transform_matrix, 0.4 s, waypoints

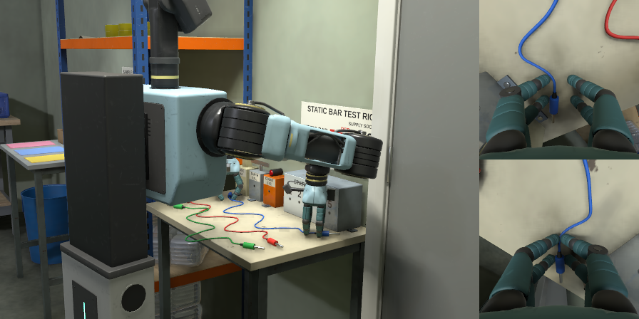R 493 -73 836, -2 2 -100, 84 54 0, 0, tips 19 -6 132, 19 10 132, -19 15 132, -19 -14 132. L 560 362 836, -2 -3 -100, -74 67 0, 24, tips 19 19 131, 19 -21 131, -19 -24 131, -19 26 131. Base. Camera -644 -986 1326, 67 72 -20, 73 -68 1
right matrix: -0.541 0.841 -0.018 0.493 0.841 0.541 0.020 -0.073 0.026 -0.005 -1.000 0.836; gripper: 0.000; thumb: 0.019 -0.006 0.132; index: 0.019 0.010 0.132; middle: -0.019 0.015 0.132; ring: -0.019 -0.014 0.132
left matrix: -0.672 -0.740 -0.021 0.560 -0.740 0.672 -0.026 0.362 0.034 -0.002 -0.999 0.836; gripper: 0.024; thumb: 0.019 0.019 0.131; index: 0.019 -0.021 0.131; middle: -0.019 -0.024 0.131; ring: -0.019 0.026 0.131
base: 0.000 0.000 0.000

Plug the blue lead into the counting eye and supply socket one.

right matrix: -0.541 0.841 -0.021 0.493 0.840 0.541 0.022 -0.073 0.030 -0.005 -1.000 0.834; thumb: 0.019 0.004 0.128; index: 0.019 -0.003 0.127; middle: -0.019 0.005 0.128; ring: -0.019 -0.002 0.128
left matrix: -0.672 -0.740 -0.023 0.561 -0.739 0.673 -0.029 0.362 0.037 -0.002 -0.999 0.833; gripper: 0.008; thumb: 0.019 0.011 0.131; index: 0.019 -0.012 0.131; middle: -0.019 -0.015 0.131; ring: -0.019 0.018 0.131
